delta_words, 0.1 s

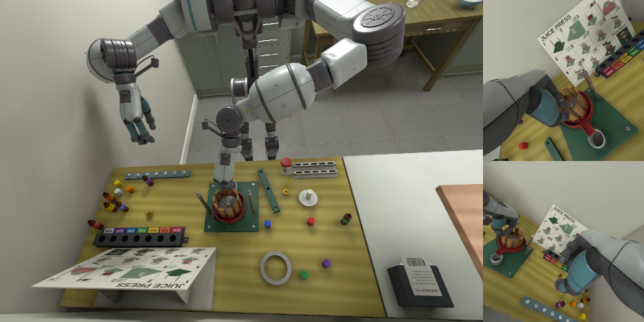R -395 539 513, 0 100 -3, -2 -3 -100, 41, tips 21 27 153, 34 89 154, 9 88 155. L -139 710 382, -1 100 0, 20 0 98, 0, tips 21 -47 153, 25 -69 155, 9 -55 79. Base. Camera 899, -10 82 56, 99 13 0

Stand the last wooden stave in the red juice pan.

R down 1 tipaway 0 close 1t500500500i500500500m500500500 L right 1 down 2 tipaway 0t502488496i502512496m500501500 B500500500
